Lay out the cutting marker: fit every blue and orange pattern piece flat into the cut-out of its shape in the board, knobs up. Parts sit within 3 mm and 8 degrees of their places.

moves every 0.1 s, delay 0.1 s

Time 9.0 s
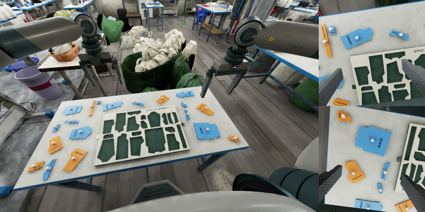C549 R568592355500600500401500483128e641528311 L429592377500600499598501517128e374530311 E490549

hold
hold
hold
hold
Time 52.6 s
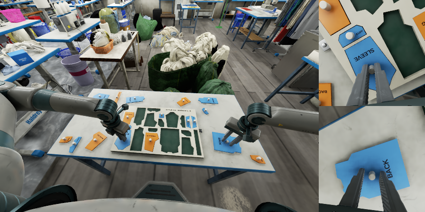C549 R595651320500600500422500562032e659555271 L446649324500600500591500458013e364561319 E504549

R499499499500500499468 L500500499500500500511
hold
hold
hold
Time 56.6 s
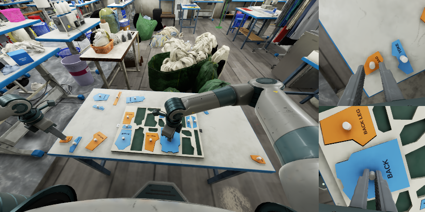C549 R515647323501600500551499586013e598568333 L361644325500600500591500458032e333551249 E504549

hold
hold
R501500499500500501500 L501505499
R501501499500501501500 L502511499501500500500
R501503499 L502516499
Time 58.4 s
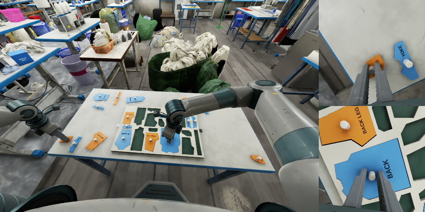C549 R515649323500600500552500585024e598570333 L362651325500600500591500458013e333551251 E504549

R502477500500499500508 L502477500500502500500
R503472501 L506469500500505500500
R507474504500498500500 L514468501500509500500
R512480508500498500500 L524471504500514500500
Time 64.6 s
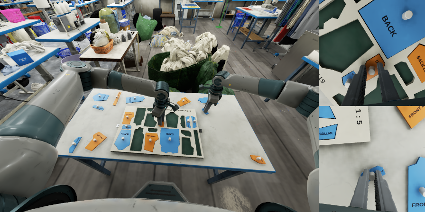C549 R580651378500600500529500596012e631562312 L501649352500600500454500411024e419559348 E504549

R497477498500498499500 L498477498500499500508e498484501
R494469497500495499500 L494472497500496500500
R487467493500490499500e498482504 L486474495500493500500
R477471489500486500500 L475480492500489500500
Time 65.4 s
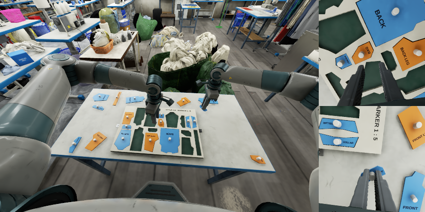C549 R570638373500600500509500600012e629555315 L490638349500600501467501406032e407552345 E504549

R432498470500479500500 L430499477500485500500e432498469
R431499469499479500500 L429499476500485500500e432496464
R431499469499479500500 L429500476500485500500
R431500470500479500500e457502527 L429500477499485500500
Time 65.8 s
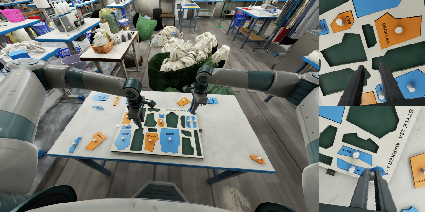C549 R549637364501600500485500599012e621555322 L469638342501600501484501401032e386552336 E504549

R432499470500479501500e454502526 L429499477499485500500
R432499470500479501500e451502525 L429499477499485501500
R432499469499480501500e448502524 L429499476500485501500
R432500469500480500500e443504523 L429500476500485501500
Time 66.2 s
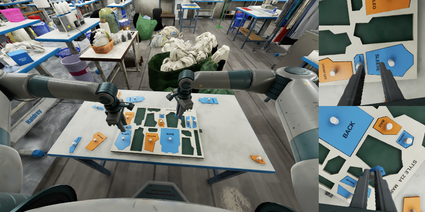C549 R526637355501600500462500592012e606556331 L445638335501600500501500400032e364551319 E504549

R433501470500479500500 L431500477500485501500
R436502471500479500500 L434499478500485501500
R443505474500479501500 L441501480500485501500
R453510478500479501500 L451503483500485500500
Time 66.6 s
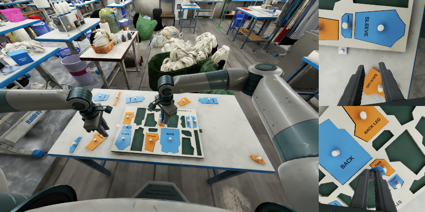C549 R504638346501600500441500581012e587557338 L422639328501600501518501402032e346551296 E504549

R464514483500481501500 L463506487499486500500
R476519489500483501500 L474509491499488501500
R486519493500488500500 L484511494500491501500
R493517496 L493511497
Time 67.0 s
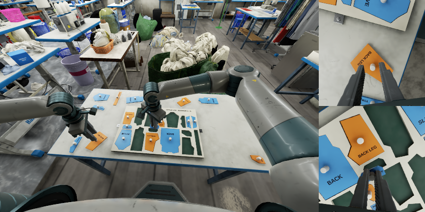C549 R491642340501600500425500566012e574561341 L409641323501600500534500406032e339552279 E504549

R498511498500497500500 L498509498
L500505499500499500500
hold
hold
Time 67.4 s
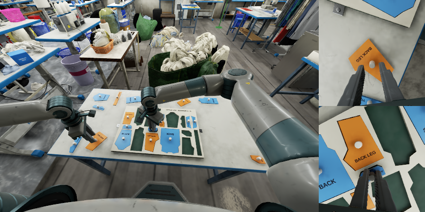C549 R489647339501600500421501561012e572563340 L406644323500600500538500408032e338552277 E504549

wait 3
R502499499 L502498499
L503498499
hold
R502499499
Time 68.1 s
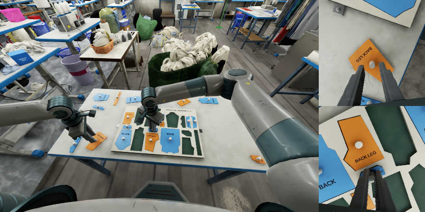C549 R489647339501600500421501561012e572564340 L406644323500600500538500408032e338553278 E504549

hold
L501499499
hold
L501500499
R501500499 L501504499
R501501499 L501510499
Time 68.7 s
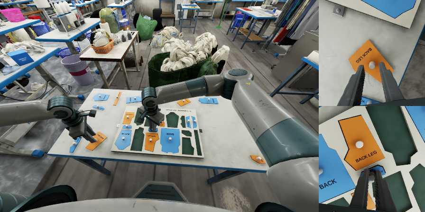C549 R489647339501600500421501561012e572564340 L407644323500600500538500408032e338553278 E504549

R500503499500501501500 L501515499
R500504499 L501517499
R501505499 L501514500
R501505499 L501510499
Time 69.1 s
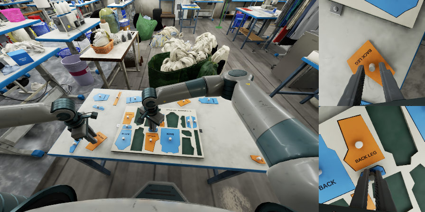C549 R489648339500600500421500562012e573564340 L407648323500600500538500408032e339554279 E504549

L501505499
L501502499
hold
hold
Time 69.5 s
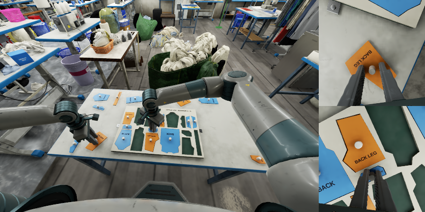C549 R489649339500600500421500562012e573565340 L407651323500600500538500408032e339555280 E504549

hold
R501500499500500500512 L501499499500500500468
hold
hold
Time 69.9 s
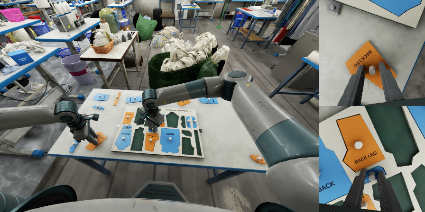C549 R489650339500600500421500562024e573565340 L407651323500600500538500408032e339555280 E504549

hold
hold
hold
hold
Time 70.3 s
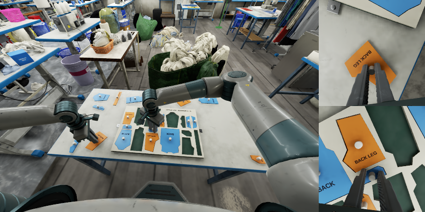C549 R489650339500600500421500562024e573565340 L407651323500600500538500408013e339555280 E504549

hold
R500495499 L501495499
R500487499 L501488499
R501478500501500500508 L502478500500503501500
R504472502 L504470501500509501500
R508474506 L509467503500518501500e501488507
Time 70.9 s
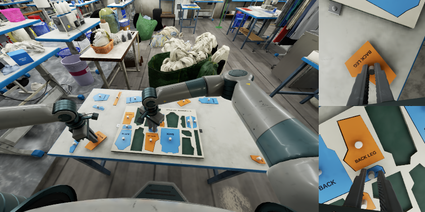C549 R489648339500600500421500562024e573563340 L407650323500600500538500408013e339554279 E504549

R513479512 L517471506500529500500
R519486519 L527478510500536500500
R526492526 L536486515500540500500
R532496533 L543492518500541500500
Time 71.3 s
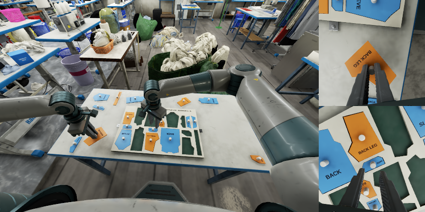C549 R492639342500600500421500562032e577558341 L411639325500600500511500401013e341551284 E504549

R535498537 L548495521500542500500e531494558
R537499539 L551497521500542500500
R538499540 L552498521501542500500
R538499540 L552499522501541500500
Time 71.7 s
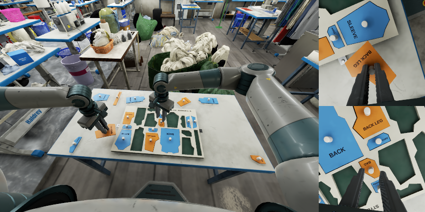C549 R503638354500600500421500562032e585557338 L426637331500600500465500406013e350549301 E504549

R538499540 L552499522501541500500
R538499539e517495495 L553499522500541500500
R538499540 L553499521500542500500
R538498540 L553499522500542499500
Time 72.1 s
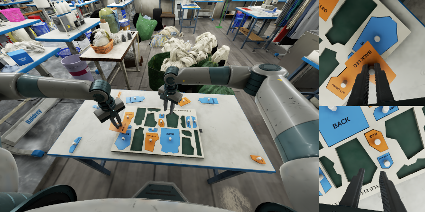C549 R513638366500600500421500562032e593556336 L440637338499600500430500429013e363548318 E504549

R538499540 L552499522501542499500e550496538
R538499539 L552499522501542499500
R538499540 L552498522501542500500
R537499539 L552499521500542500500
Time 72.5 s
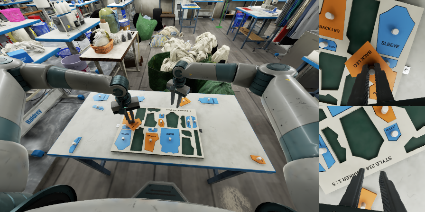C549 R527638381500600500421500562032e597555335 L459637346500600500403500475013e379547331 E504549

R536499538 L550501521500542500500
R533500534 L545505519500541500500
R528502528 L538509516501541499500
R521506522 L529514511501539499500e531506513
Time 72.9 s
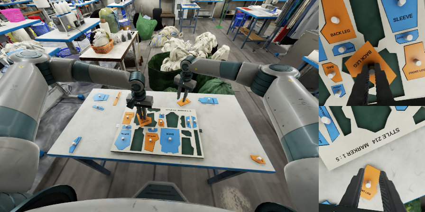C549 R539638393500600500421500562032e598556334 L475638354499600500402499522013e395547340 E504549

R514509515 L520518508501535499500e523510508
R509511509 L512518505501526500500
R504511504 L505516502500516500500
R501509501 L502512500
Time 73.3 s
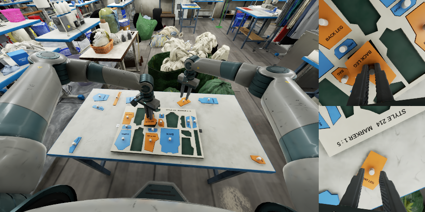C549 R544641400500600500421500562032e597558334 L483644357500600500419500559013e404550344 E504549

hold
hold
hold
hold
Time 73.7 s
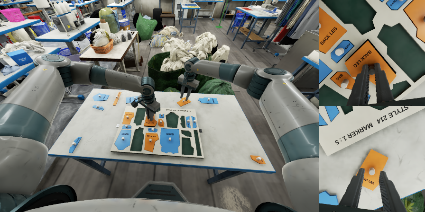C549 R545644400500600500421500562032e597559334 L484647357500600500423500564013e405552344 E504549

hold
hold
L499499499
R499499499
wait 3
R500505499 L499499498
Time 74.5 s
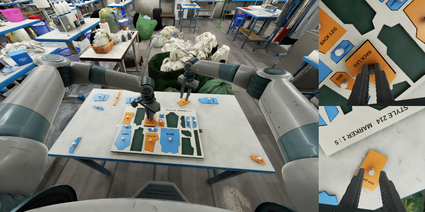C549 R544644400500600500421500562032e597559334 L484647357500600500423500564013e405552344 E504549

R501511499 L499500498
R501516499 L499503498
R501517499500499500500 L499505499
R500514499 L500506499
